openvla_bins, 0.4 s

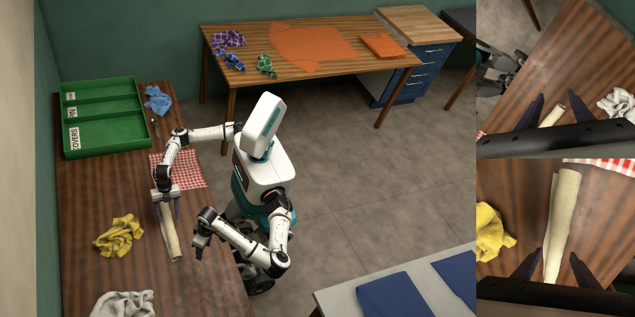R -330 282 1778, 0 87 50, 94 -18 31, 72. L -145 382 1558, -13 66 74, -42 64 -64, 60. Base. Camera 1606, 12 -66 -74

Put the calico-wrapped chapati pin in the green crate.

128 151 141 128 128 128 144 128 128 128 128 128 128 120 128 128 128
